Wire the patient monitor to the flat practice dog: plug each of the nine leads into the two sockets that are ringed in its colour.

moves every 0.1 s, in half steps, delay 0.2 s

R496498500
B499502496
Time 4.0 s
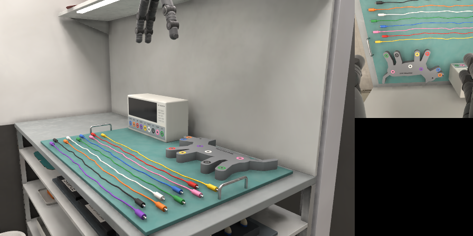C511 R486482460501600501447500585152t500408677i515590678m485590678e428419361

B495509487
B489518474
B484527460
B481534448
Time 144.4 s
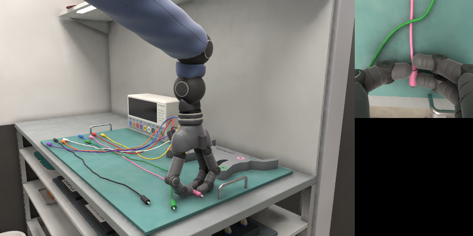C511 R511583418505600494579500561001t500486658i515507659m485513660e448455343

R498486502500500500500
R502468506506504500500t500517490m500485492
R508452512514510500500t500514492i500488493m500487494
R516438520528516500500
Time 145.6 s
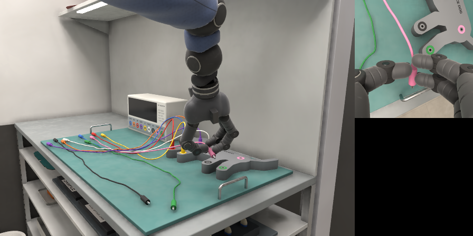C511 R525557434515585551595473517001t500486659i515506661m485512660e437468312

R557500573562536497500e448626515
R557506573562536497500e445634533
R557508573562538495500e441636553
R549514567562538495500e435638569
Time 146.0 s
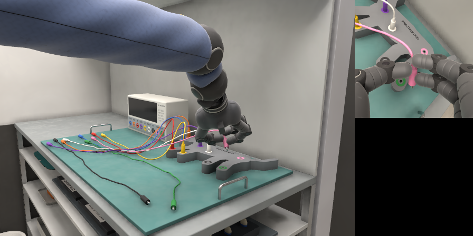C511 R538555449531557576595474481001t500486659i515506661m485512660e427491314

R541520557560538495500e429634583
R529528542554534495500e431620587
R516530530548530497500e435600587
R508526518534524497500
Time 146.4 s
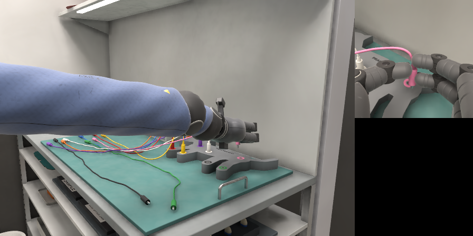C511 R549558462552523582585487449001t500486659i515506661m485512660e415516329

R502518510522516498500
R500508504
R498502504504504498500
hold
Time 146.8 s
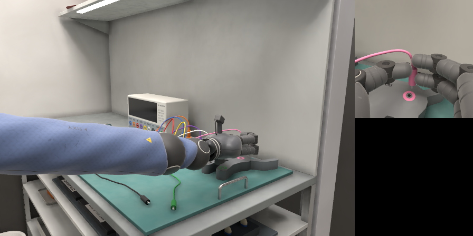C511 R551563464563506578578499437001t500486659i515506661m485512660e407526338

hold
hold
R496506506502500500500
R496512508
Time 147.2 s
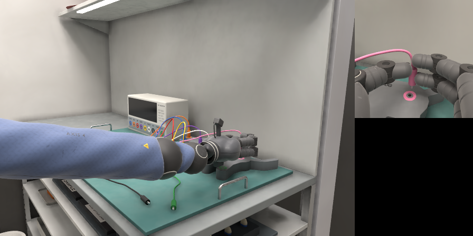C511 R551563464564505577577499436001t500486659i515506661m485512660e407527339

R498518506502500502500
R498518504
R498516504t500517489i500485491m500485492
R498514504t500514491i500487493m500487494
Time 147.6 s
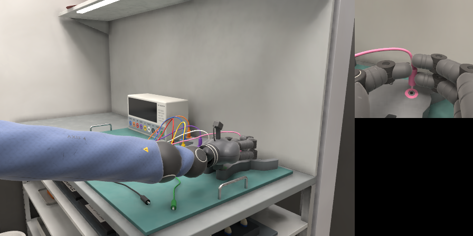C511 R551566465564504577577500436000t500486659i515506661m485512660e407528342

R498512502t500515491i500488493m500487493
R496514502t500516490i500487492m500486493
R496520500t500518488i500485490m500484491
R496524500t500519486i500484489m500483490
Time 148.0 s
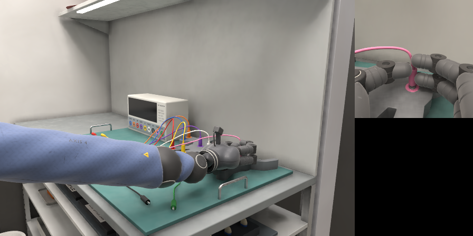C511 R551569465564504577577500436000t500486659i515505661m485512661e406528343

R496520502t500520486i500483489m500482490
R496518502
R498512502
R498506502
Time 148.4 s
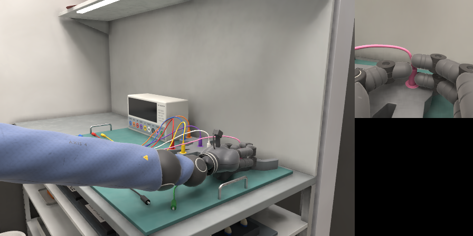C511 R551570465564503577577500436000t500486659i515505661m485512661e406528345

R496504502
R496504502500500500500
hold
hold
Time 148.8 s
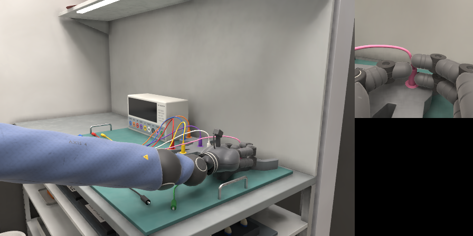C511 R551570465564504577577500436000t500486660i515505661m485512661e406528344

R498502504t500518487i500486490m500484490
Rt500508493i500497495m500494494
Rt500497498i500511499m500505498
R498500504t500492499i500514499m500508499
R496498500t500491500i500515500m500509500
R490494492t500493501i500509501m500506501e502496486
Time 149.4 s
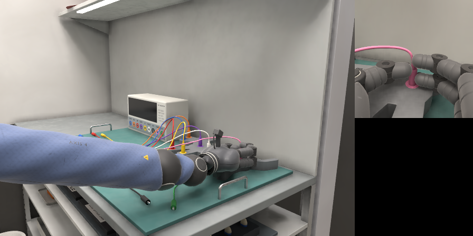C511 R551570465564504577577500436005t500485658i515510659m485514659e406529344

R482486480494498500500t500498501i500503501m500502501
R471476468486494502500
R459462455474488506500t500501500
R449462443460482511500
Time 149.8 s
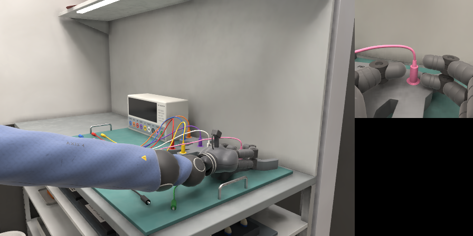C511 R549569462563506577577499437021t500477659i515521660m485521660e406527335

R439470431448478515500
R431482423440474517500e550384385
R425494415436470519500e558372403
R423504413434470519500e559374433
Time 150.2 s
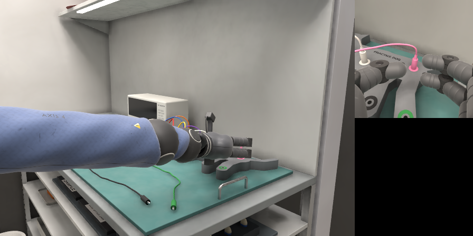C511 R537564449552535578585488448020t500478658i515521660m485521660e411511309

R421510413434470519500e559380459
R423508413434470519500e564382485
R421510411432470521500e566388507
R423510413430472521500e569398533
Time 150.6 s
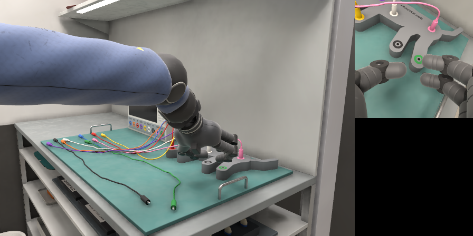C511 R521566430532572562594481473020t500478658i515520660m485521660e421487297

R429514421430472521500e571410559
R435520433432472521500e571420581
R451526451440476519500e574418599
R467528469448480517500e572418613
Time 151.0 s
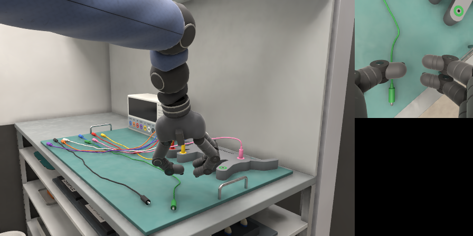C511 R505570412513596526599487500020t500478658i515520660m485521660e433470304

R484524486460486513500e554440603
R494516496474490506500e535464579
R498506500486496504500e519482550
R498500500
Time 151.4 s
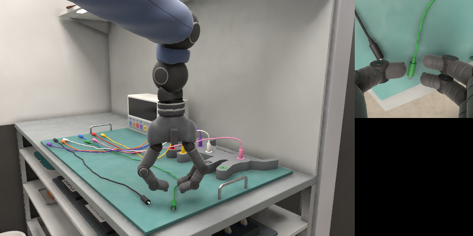C511 R499576405502600496599499515020t500478658i515520660m485521660e443457322

hold
hold
hold
hold
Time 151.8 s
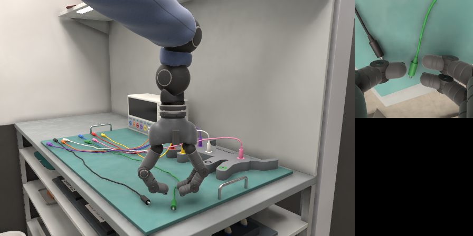C511 R499577404501600493599500516020t500478658i515520660m485521660e444456325

R500500502500510500500e504490506
R500504498500520498500e508482510
R500510498498524498500
R500516500498522500500
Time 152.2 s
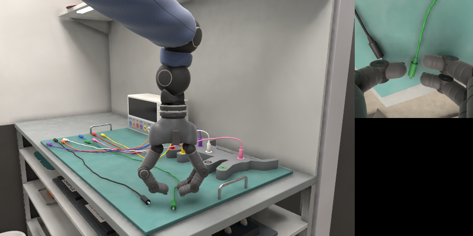C511 R499577405500600493599500511020t500478658i515520660m485521660e445454325

R498522500
R498520502
R498516502500500498500
R498512502
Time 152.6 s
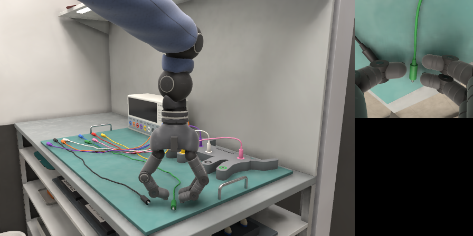C511 R499581404500600491600500499020t500478658i515520660m485521660e445457327

hold
R496502502500500500500
hold
hold
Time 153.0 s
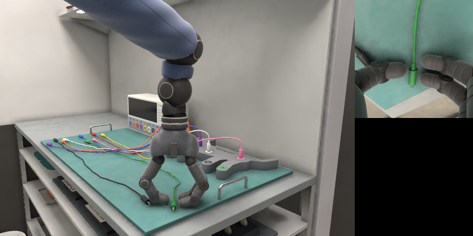C511 R500583404500600492600499499020t500478658i515520659m485521660e445458327

Ri500501501
hold
Rt500505500i500496501m500495500
hold
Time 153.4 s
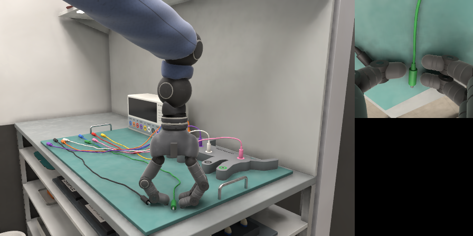C511 R500583404500600492600499499020t500478658i515520659m485521660e445458327

Rm500494500
Rt500503500i500496501m500494500
Rt500503500i500496500m500495499
Rt500499500i500496501m500494500
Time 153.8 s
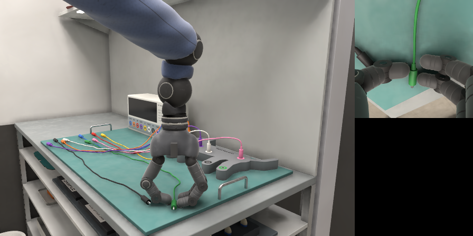C511 R500583404501600492600499499011t500483659i515517659m485515661e445458327

Rt500498500i500496501m500500499
Ri500496501
Ri500495501
Rm500501500
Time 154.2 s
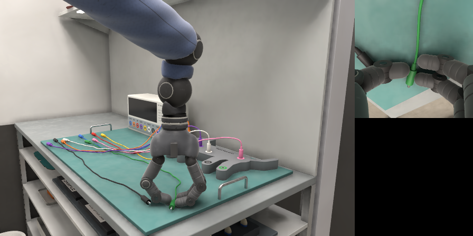C511 R500583404500600492600499499009t500482659i515513660m485512660e445458327

Ri500495501
Ri500495500
Ri500495500
Ri500495500
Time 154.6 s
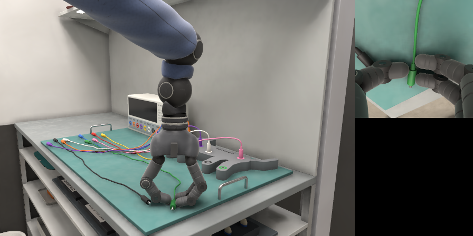C511 R500583404500600492600499499007t500481659i515509660m485513660e445458327

Ri500495500
Ri500495500
Rt500505498i500498499m500497499
Rt500513494i500493495m500491496
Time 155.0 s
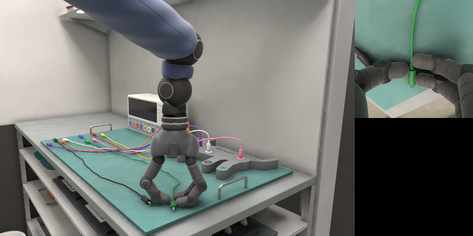C511 R500583404500600492600499499006t500481659i515506660m485513660e445458327

Rt500519489i500487491m500486492
Rt500519488i500485491m500485491
R496500500m500484491
hold
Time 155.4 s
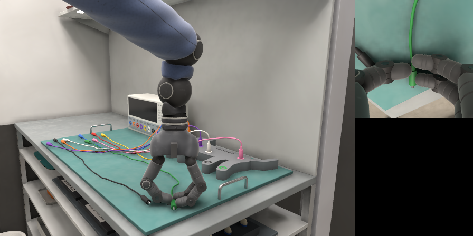C511 R500583404500600492600500499001t500485657i515506659m485513660e445458327

Rt500518489
hold
hold
hold
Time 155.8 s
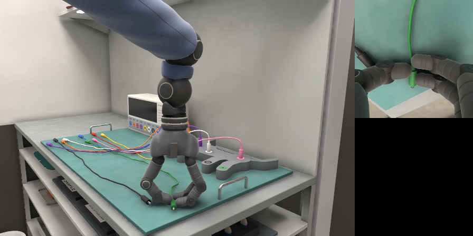C511 R499583404500600492600500499001t500486658i515505659m485513660e445458327

hold
R498492500
R498484502502500500500e502490498
R502466506508504496500t500517490i500486492m500484492
R506448512514510490500t500514492i500489494m500487494
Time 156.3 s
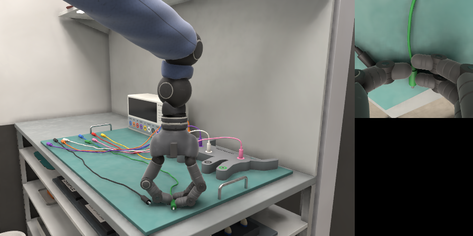C511 R499583404500600492600500499001t500486658i515505659m485513660e445457326

R512432520526516484500t500513492
R520424528538522477500t500515491i500488493m500486493
R527422536546528471500t500517490i500487492m500484492e448514383
R531426544551532467500t500518488i500485491m500483491e438530385
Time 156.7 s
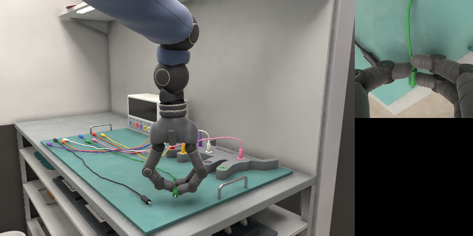C511 R502572407509599505599492490001t500485659i515505660m485512661e440454311

R535442551555532467500t500520487i500484490m500482490e434552401
R543458559557532465500
R549478567555532465500
R553490571555532465500e438612473
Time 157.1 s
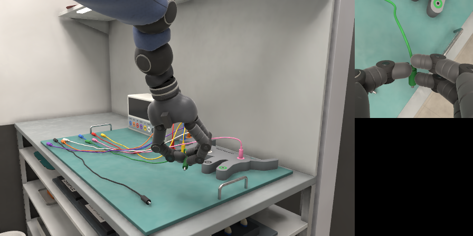C511 R510558417535587534590479463000t500486659i515504660m485512661e428463292

R553500571553530465500e444616497
R551504567551530465500e450620517
R547510561549530465500e453626539
R541516553549530467500e455628557
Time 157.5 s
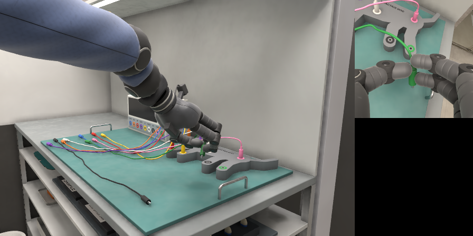C511 R522555432562560551574479436000t500486659i515504660m485512661e419485291

R535522541547530467500e455626573
R527530532545528467500e455622587
R518530520538524471500e459604587
R508526514528518480500e469576571
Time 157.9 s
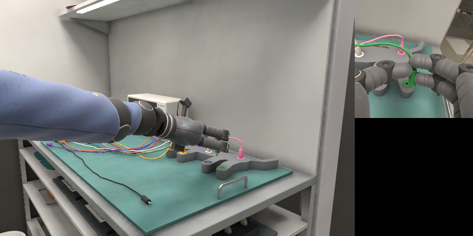C511 R532558442581528551555490417000t500486659i515504660m485512661e410508305

R502516508516512486500
hold
hold
R500498502502502498500
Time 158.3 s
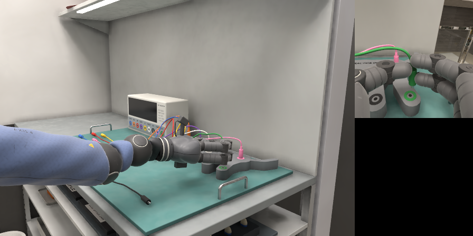C511 R534562443589509545546498411000t500486659i515504660m485512661e406519314

R498500502
hold
hold
hold
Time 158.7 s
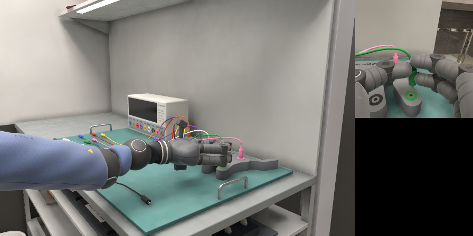C511 R534563443589508544545499411000t500486659i515504660m485512661e406520315

hold
hold
hold
hold
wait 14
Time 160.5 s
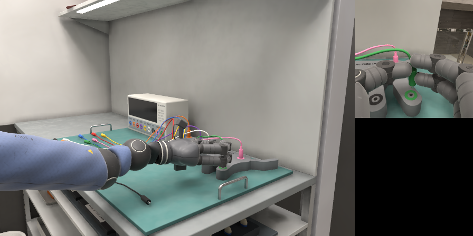C511 R534563443589508544545499411000t500486659i515504660m485512661e406520315

hold
R498504502502500502500
R498510502506500504500
R498514502506500504500
R498514502506500502500
R498512502t500519487i500485491
R498512502t500516490i500488493m500485492
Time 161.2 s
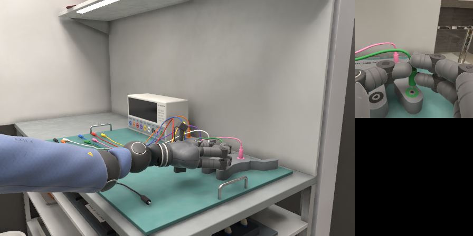C511 R534565443589508545545503411000t500486659i515504660m485512661e404522316

R498512502t500515490i500489493m500486492
R496514502i500489493e502500508
R496518502t500516490i500488493m500485492
R496520502t500518488i500487492m500483491
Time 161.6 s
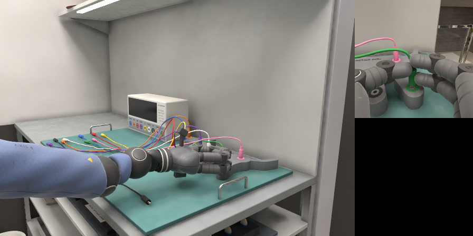C511 R534568443589508545545504411000t500485660i515503660m485512661e404523317

R496520502t500520486i500485490m500482489
Rt500521486i500484490m500481489
R496508502
R496502502
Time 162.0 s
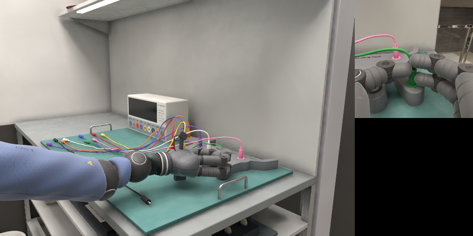C511 R534570443589507545545504411000t500486660i515503660m485512661e404523318

R498500502
hold
hold
R498496502
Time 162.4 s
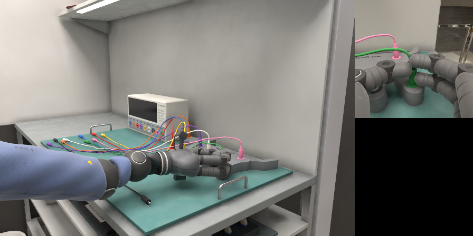C511 R534569443589508545545504411000t500486660i515503660m485512662e403523318

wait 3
Rt500520486i500486490m500482489
R498498502t500511492i500496495m500490493
R498500502t500499497i500510499m500502497
Rt500492499i500517500m500508498
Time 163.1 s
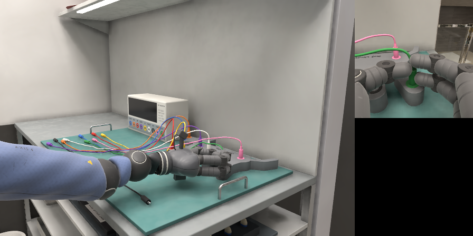C511 R534569443589508545545504411000t500486660i515503660m485512662e403523318

R498500502t500491500i500516500m500509499
Rt500492501
Rt500497500i500504500m500503500
Rt500500499
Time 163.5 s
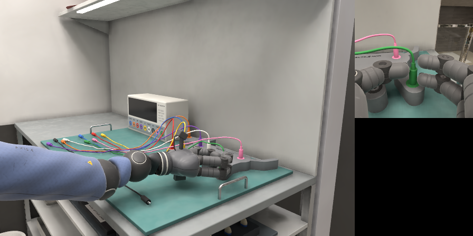C511 R534570443589508545545504411018t500479659i515519660m485519660e403523318

Rt500501500i500499500
R500496502
R498496502
R494494500
R484492496498498500500
R474486488494496502500
